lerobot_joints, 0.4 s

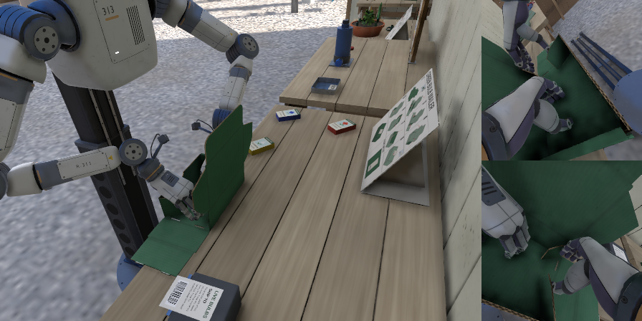R joints -13 41 -42 125 -14 -60 64, 338 -155 62, 6 10 -99, 100 0 6, 65, tips 15 8 125, 21 87 126, 4 89 126, -13 87 122, -27 85 110. L joints 46 32 -99 101 53 -32 -13, 331 -6 17, 0 -1 -100, -3 100 -1, 49, tips 15 -15 124, 21 -79 126, 4 -80 125, -13 -80 121, -27 -82 109. Torso joints 828. Base. Camera 793 -682 688, -38 72 -58, 91 41 -7
{"right_j1.pos": -13.1, "right_j2.pos": 40.6, "right_j3.pos": -41.9, "right_j4.pos": 125.2, "right_j5.pos": -13.6, "right_j6.pos": -60.2, "right_j7.pos": 63.9, "right_grip.pos": 68, "right_thumb_x.pos": 15.3, "right_thumb_y.pos": 7.7, "right_thumb_z.pos": 124.9, "right_index_x.pos": 20.8, "right_index_y.pos": 87.1, "right_index_z.pos": 125.7, "right_middle_x.pos": 3.7, "right_middle_y.pos": 89.1, "right_middle_z.pos": 125.6, "right_ring_x.pos": -12.6, "right_ring_y.pos": 87.3, "right_ring_z.pos": 122.0, "right_little_x.pos": -26.5, "right_little_y.pos": 85.1, "right_little_z.pos": 110.3, "left_j1.pos": 46.3, "left_j2.pos": 31.8, "left_j3.pos": -99.2, "left_j4.pos": 100.8, "left_j5.pos": 53.0, "left_j6.pos": -32.3, "left_j7.pos": -13.2, "left_grip.pos": 51, "left_thumb_x.pos": 15.2, "left_thumb_y.pos": -14.8, "left_thumb_z.pos": 124.3, "left_index_x.pos": 20.8, "left_index_y.pos": -78.7, "left_index_z.pos": 125.7, "left_middle_x.pos": 4.4, "left_middle_y.pos": -79.7, "left_middle_z.pos": 125.4, "left_ring_x.pos": -12.7, "left_ring_y.pos": -79.6, "left_ring_z.pos": 121.3, "left_little_x.pos": -27.4, "left_little_y.pos": -81.9, "left_little_z.pos": 109.4, "t1.pos": 828.1, "forward.pos": 0.0, "left.pos": 0.0, "turn_left.pos": 0.0}

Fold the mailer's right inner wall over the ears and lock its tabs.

{"right_j1.pos": -31.0, "right_j2.pos": 56.2, "right_j3.pos": -31.4, "right_j4.pos": 127.6, "right_j5.pos": -28.4, "right_j6.pos": -42.6, "right_j7.pos": 76.3, "right_grip.pos": 60, "right_thumb_x.pos": 15.1, "right_thumb_y.pos": 14.7, "right_thumb_z.pos": 123.9, "right_index_x.pos": 20.9, "right_index_y.pos": 81.7, "right_index_z.pos": 124.9, "right_middle_x.pos": 3.7, "right_middle_y.pos": 85.3, "right_middle_z.pos": 124.7, "right_ring_x.pos": -12.6, "right_ring_y.pos": 81.2, "right_ring_z.pos": 122.0, "right_little_x.pos": -27.6, "right_little_y.pos": 83.5, "right_little_z.pos": 108.8, "left_j1.pos": 45.8, "left_j2.pos": 31.5, "left_j3.pos": -99.8, "left_j4.pos": 99.1, "left_j5.pos": 52.6, "left_j6.pos": -32.3, "left_j7.pos": -13.6, "left_grip.pos": 62, "left_thumb_x.pos": 13.7, "left_thumb_y.pos": -9.0, "left_thumb_z.pos": 124.5, "left_index_x.pos": 20.3, "left_index_y.pos": -86.0, "left_index_z.pos": 126.2, "left_middle_x.pos": 4.0, "left_middle_y.pos": -80.2, "left_middle_z.pos": 125.8, "left_ring_x.pos": -12.6, "left_ring_y.pos": -79.8, "left_ring_z.pos": 121.4, "left_little_x.pos": -27.4, "left_little_y.pos": -82.1, "left_little_z.pos": 109.4, "t1.pos": 826.3, "forward.pos": 0.1, "left.pos": -0.2, "turn_left.pos": 0.0}
